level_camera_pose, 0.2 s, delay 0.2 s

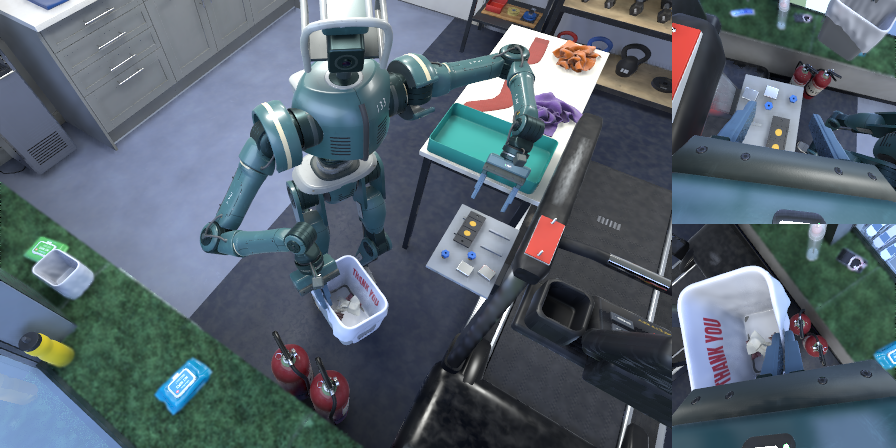R -43 965 395, 25 88 -40, -85 0 -53, 5. L 409 881 653, -36 76 -54, -83 0 55, 75. Base. Camera 1990, -1 83 55, 100 2 0
R489741349525588460415500447005 L602720413464576446417500555075 B500500500

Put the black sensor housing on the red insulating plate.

R489741349526588460415500447004 L602740423461575446418499558073
